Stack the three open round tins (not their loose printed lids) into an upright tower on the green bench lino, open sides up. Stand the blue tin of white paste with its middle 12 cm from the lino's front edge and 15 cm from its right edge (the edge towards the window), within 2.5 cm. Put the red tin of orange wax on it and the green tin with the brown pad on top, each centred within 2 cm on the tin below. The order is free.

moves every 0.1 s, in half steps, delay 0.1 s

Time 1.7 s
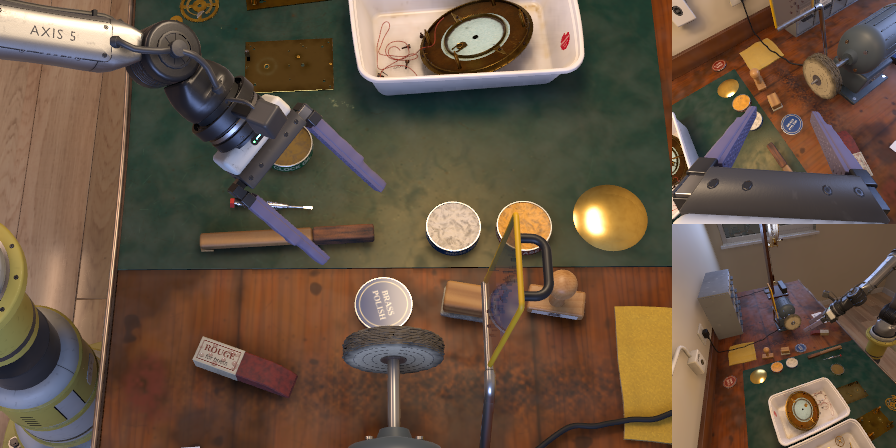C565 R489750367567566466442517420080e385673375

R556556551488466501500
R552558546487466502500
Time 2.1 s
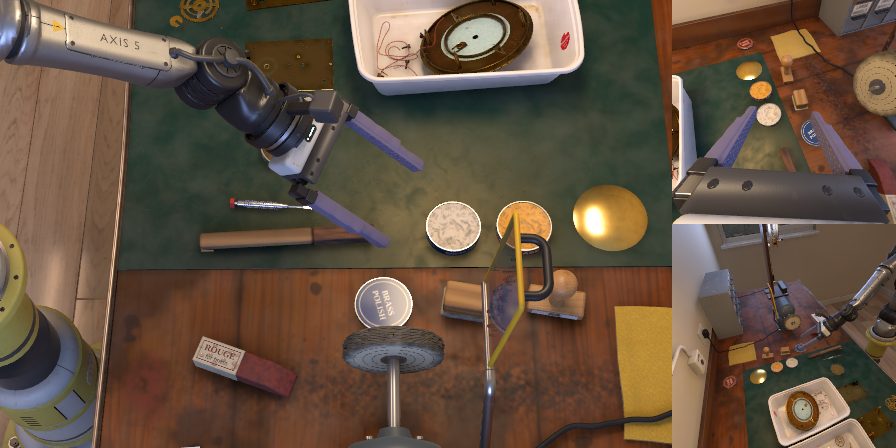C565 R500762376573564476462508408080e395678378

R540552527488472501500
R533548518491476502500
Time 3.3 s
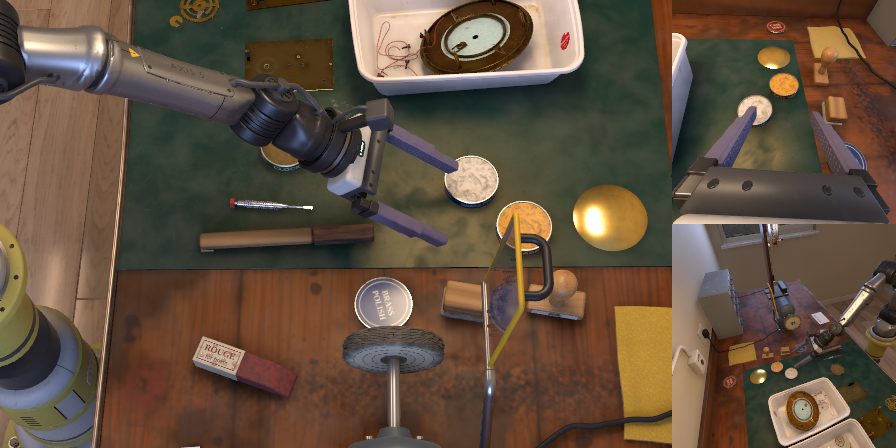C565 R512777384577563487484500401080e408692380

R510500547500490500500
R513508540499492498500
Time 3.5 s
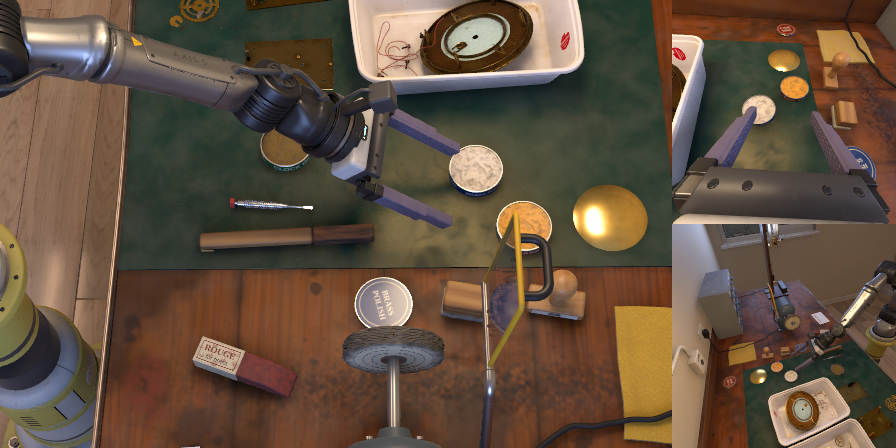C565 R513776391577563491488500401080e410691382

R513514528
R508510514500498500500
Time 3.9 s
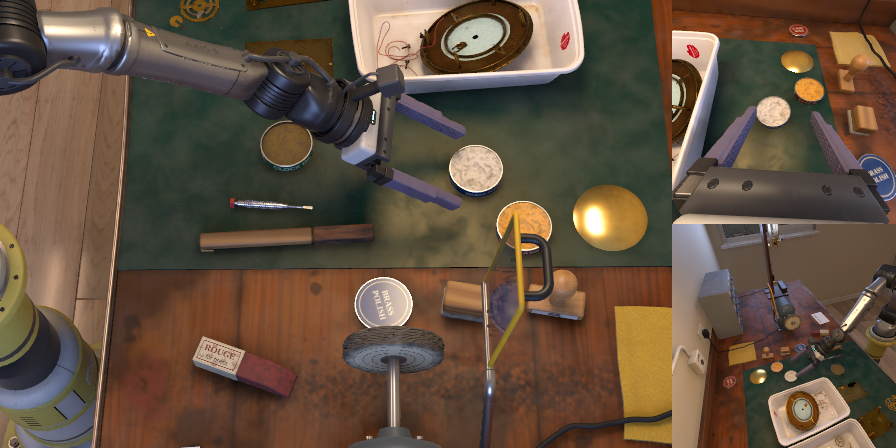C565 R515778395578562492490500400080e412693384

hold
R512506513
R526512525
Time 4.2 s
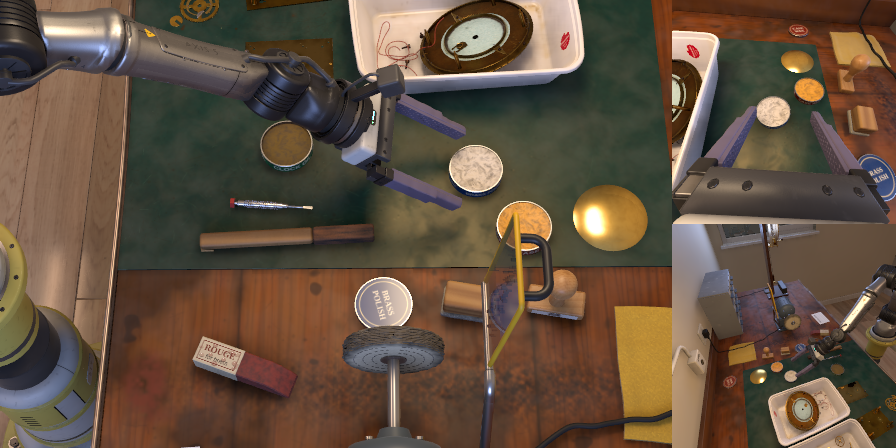C565 R515778395578562492490500400080e412693384

R527524520
R524532509
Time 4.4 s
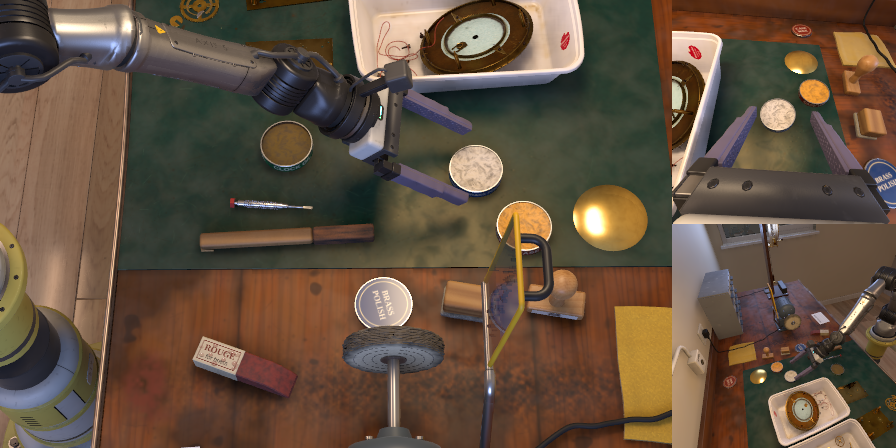C565 R518779397578562492490500400080e415695386

R518532504
R510524500502500499460
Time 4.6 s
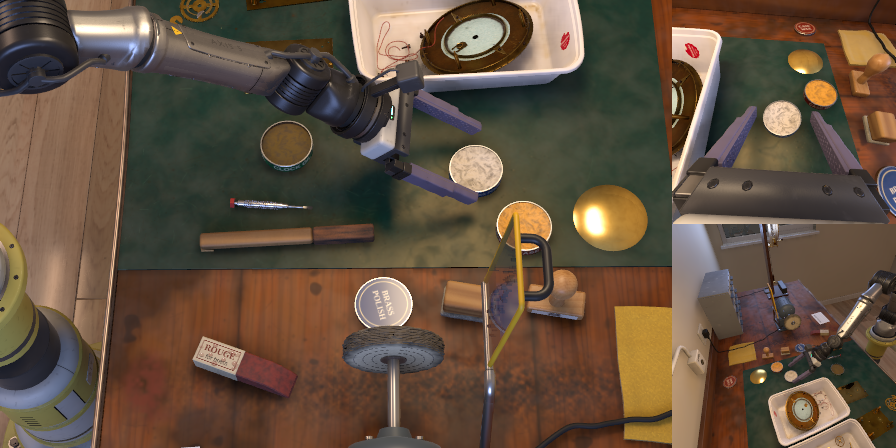C565 R521783399578562492490499400080e418698387

R504514499502498499460
R502504499500498500460
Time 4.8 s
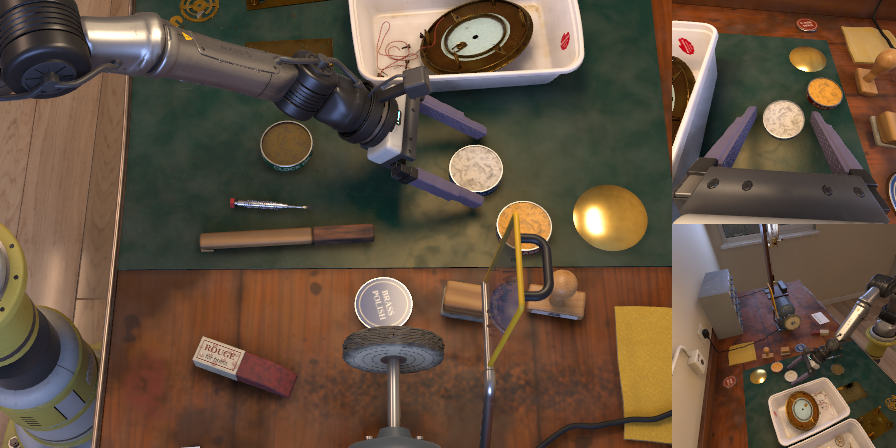C565 R522786399578562493490500400070e419701387

R500502500500500500460
R500502500500500500490
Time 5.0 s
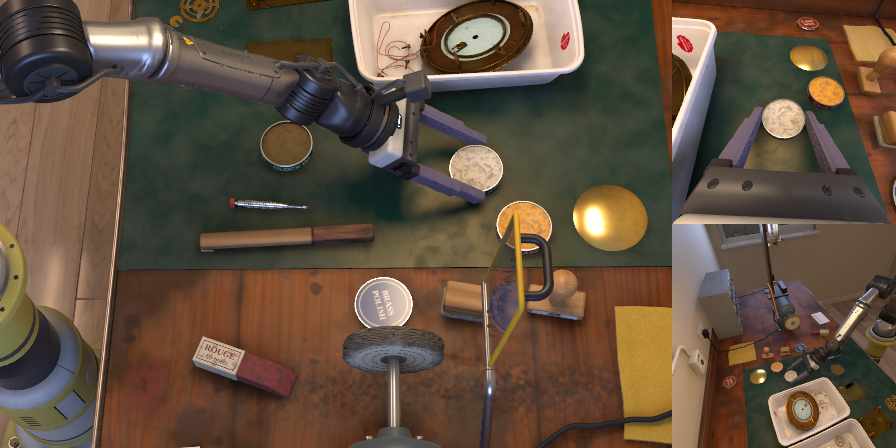C565 R522786399578562493491500400062e419701387

R500502500500500500490
R500502500500500500490
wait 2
R491480502
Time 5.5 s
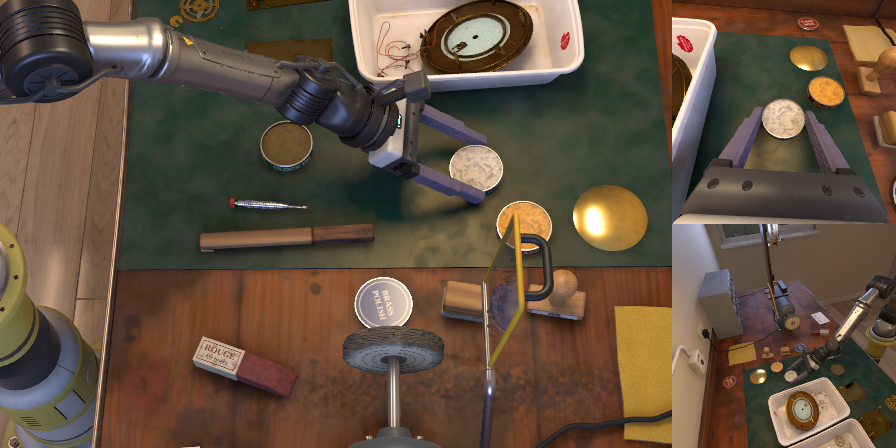C565 R522786399578562493491500400062e419701387

R480460503
R455450506
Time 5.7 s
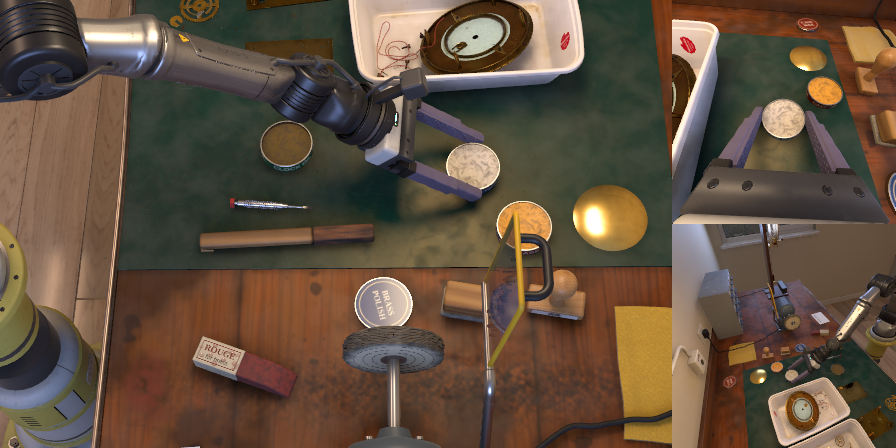C565 R520782399578562493491500400062e417698387

R426456508
R409468508500502503500
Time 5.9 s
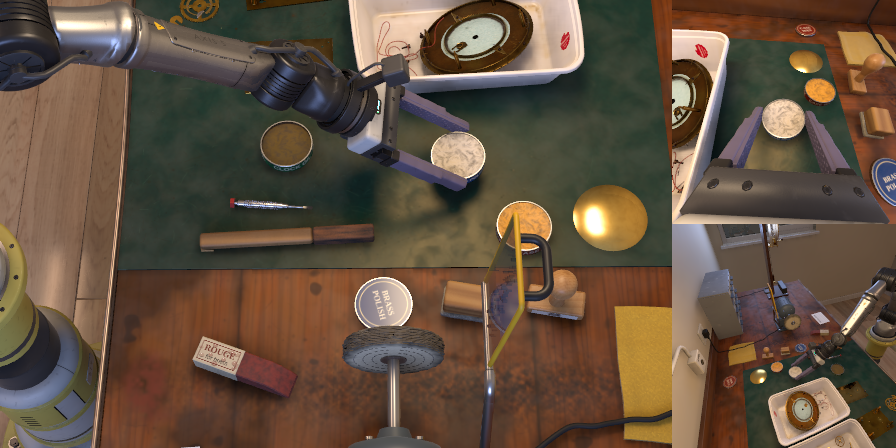C565 R512777400578562493491500400062e409692386

R401482512
R398492511500502503500
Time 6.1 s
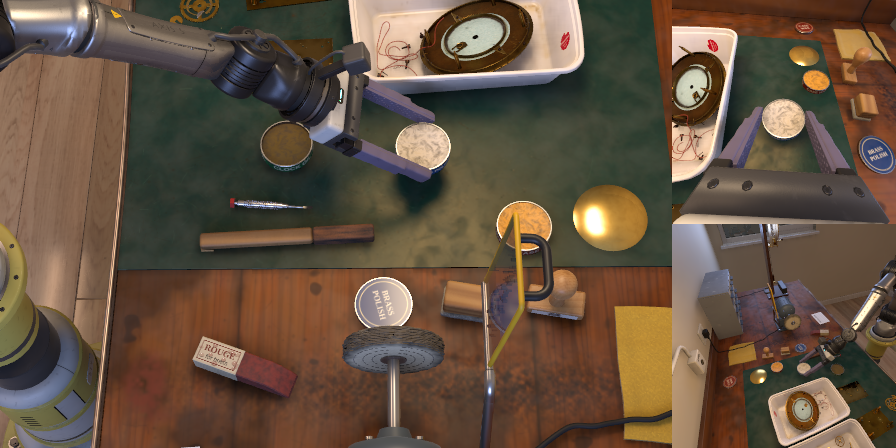C565 R501775401577563492490500400062e401688385

R396498511
R396502511500504503500
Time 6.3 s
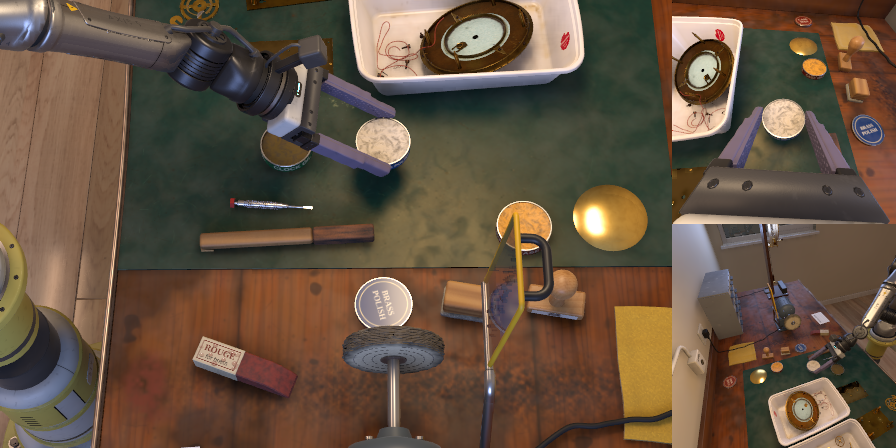C565 R490775402577563492490500401062e393686384

R396504511
R398506511501502502500
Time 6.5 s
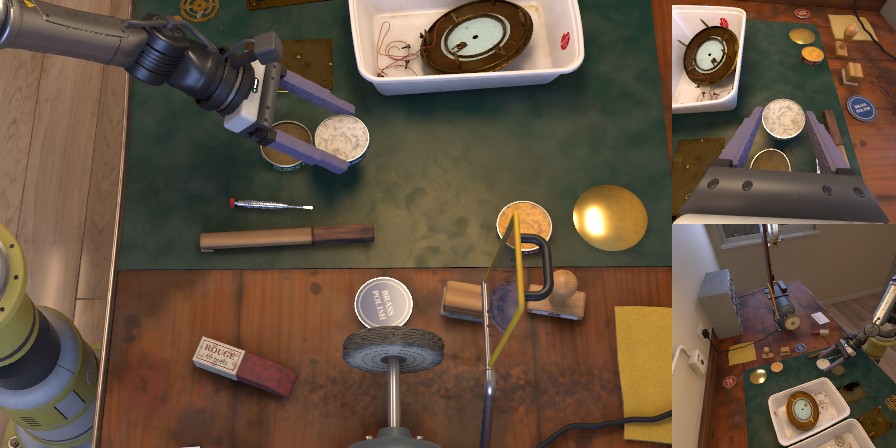C565 R481775403577564491488500401062e389685384

R403510510502502503500
R414510509
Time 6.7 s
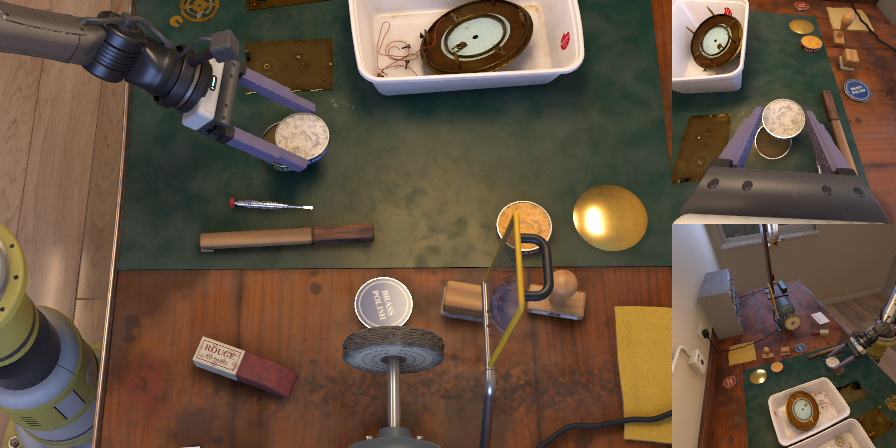C565 R467776405576564491488500401062e379683381

R428510507500502503500
R442512506
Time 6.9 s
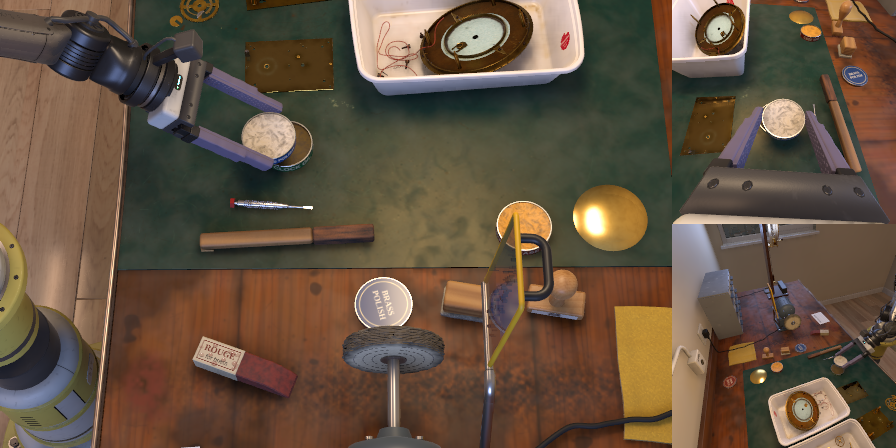C565 R459777406576565490487500401062e375682379

R456512505
R475508504
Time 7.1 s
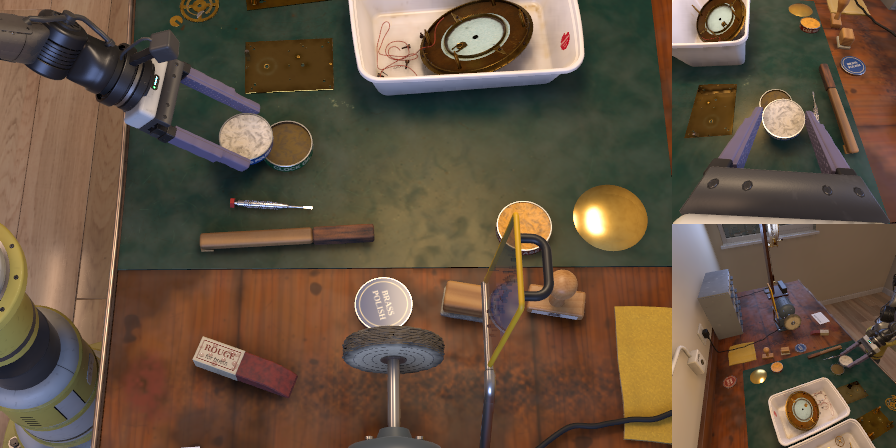C565 R454778406576565490487500401062e373682378

hold
hold
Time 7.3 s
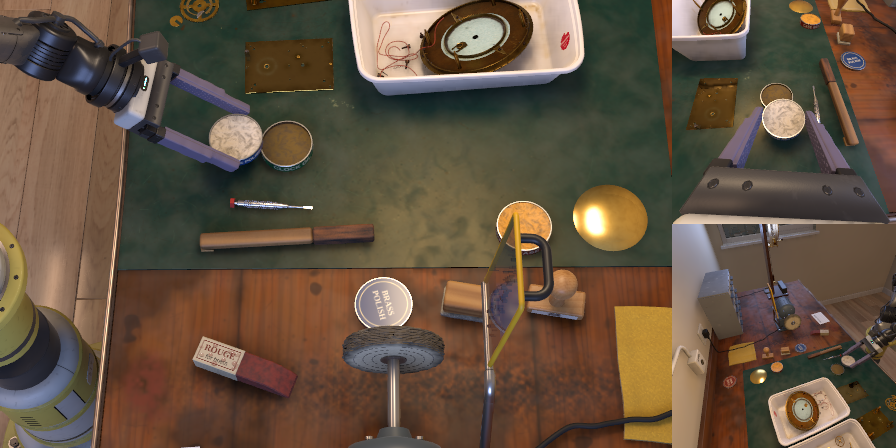C565 R453779406575565490487500401062e373682378

hold
R484508502
R468520504
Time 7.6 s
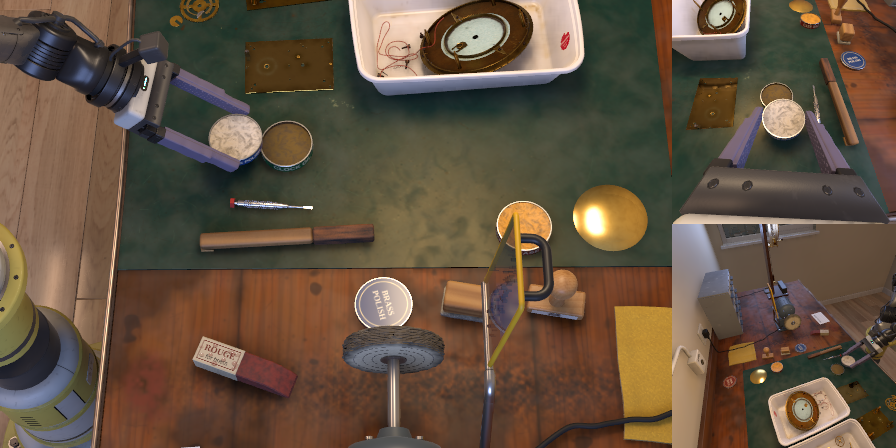C565 R452779407575565490487500401062e372682378

R471526504
R482530503
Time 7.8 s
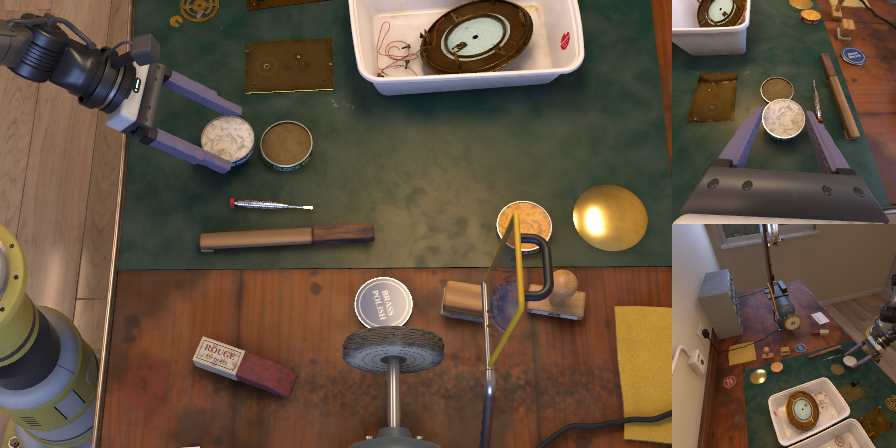C565 R448782407575565490487500401062e372684379

R491526502
R496520501500500500519
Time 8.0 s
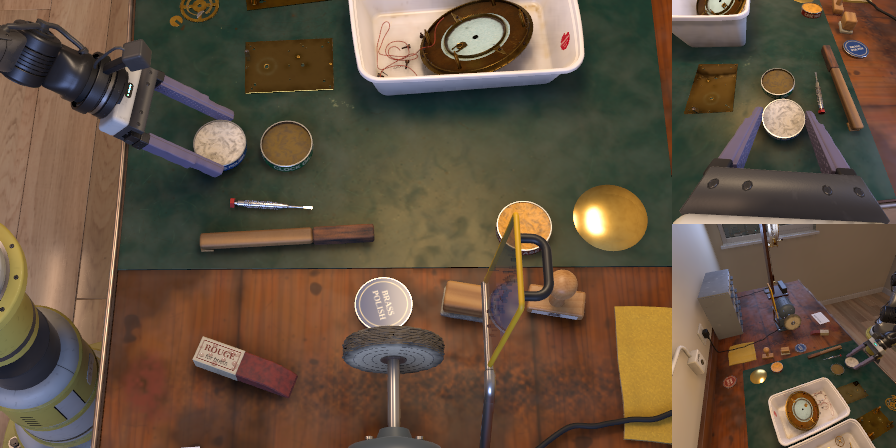C565 R447785407575565490487500401062e373685380

hold
hold
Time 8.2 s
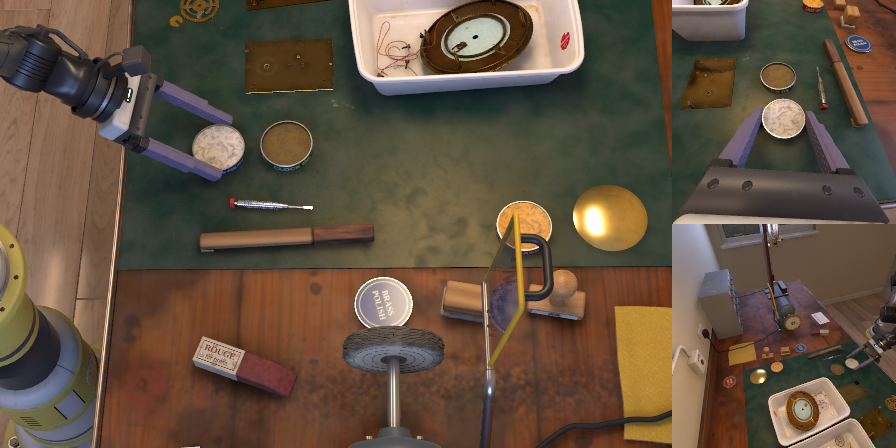C565 R446787407575565490487500401073e373686381

hold
hold
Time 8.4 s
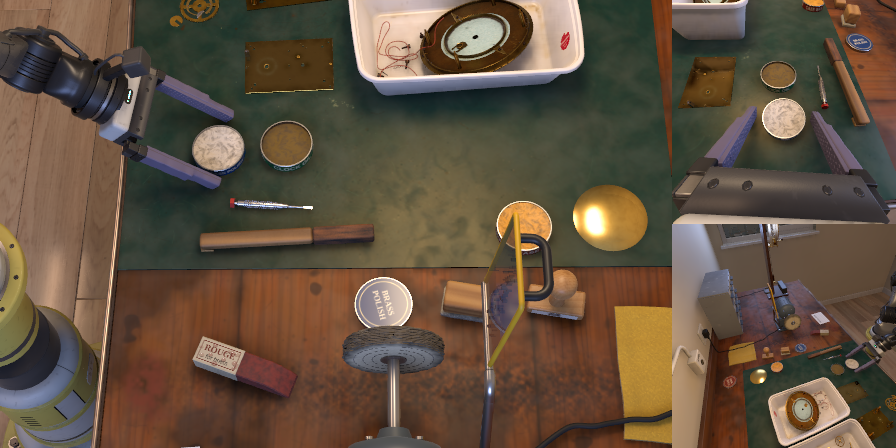C565 R447787407575565490487500401080e373686381

hold
R515478494
R536454488
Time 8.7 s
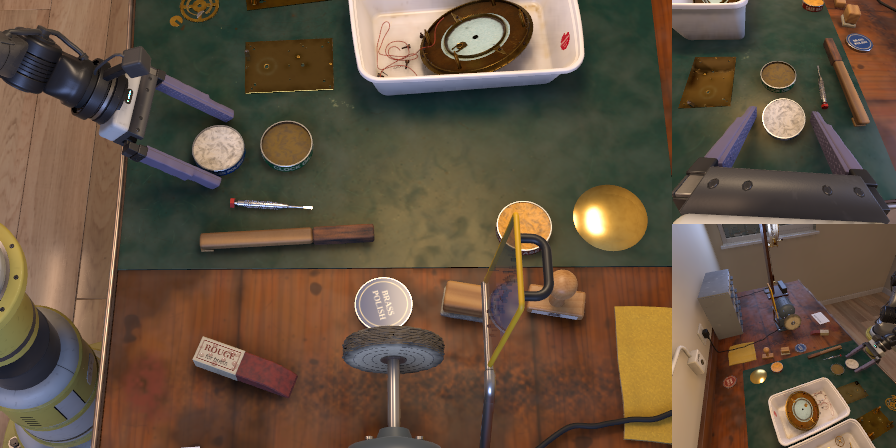C565 R447786407575565490487500401080e373685380

R561452482
R585462474
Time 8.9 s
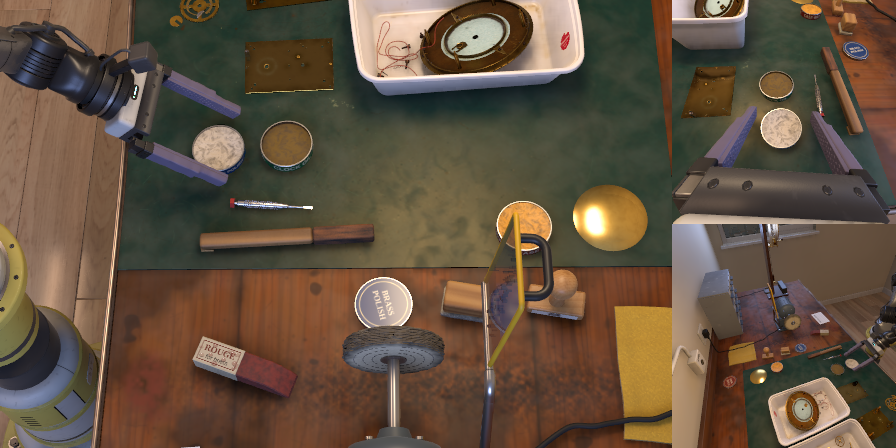C565 R452780406575565490487500401080e373683378

R599472468500502497500
R602480466499502496500
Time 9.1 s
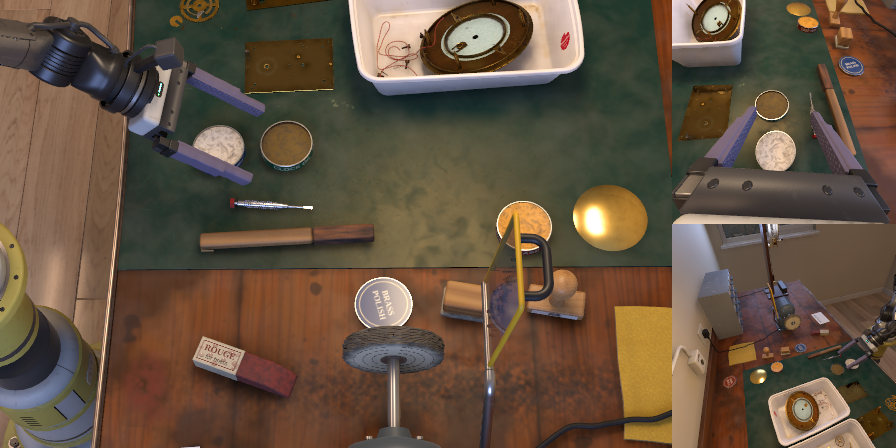C565 R463776402575565490487500401080e377682379

R605484466499502496500
R606488468499504496500
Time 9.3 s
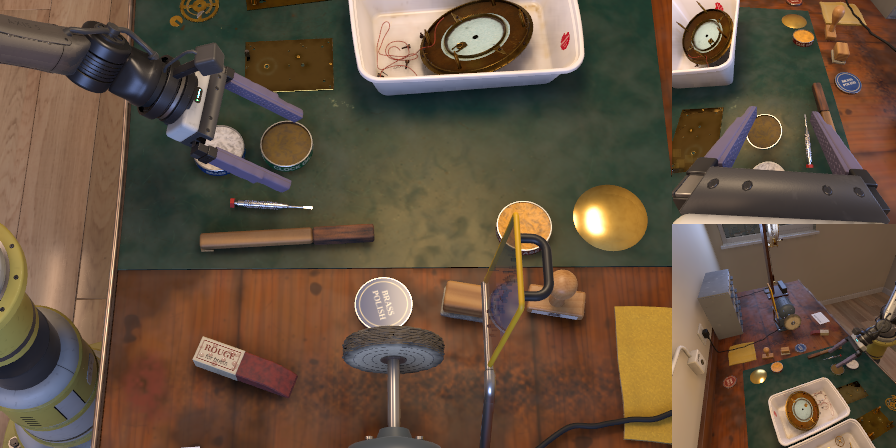C565 R474775398576564489486500401080e383683380

R606494468
R606496468499502496500
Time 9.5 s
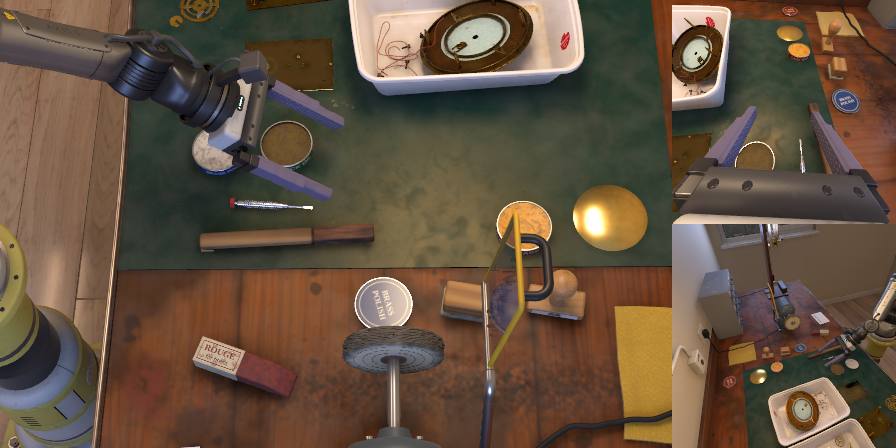C565 R486774394576563488484500401080e391685381

R604500469499504496500
R604504469499504496500
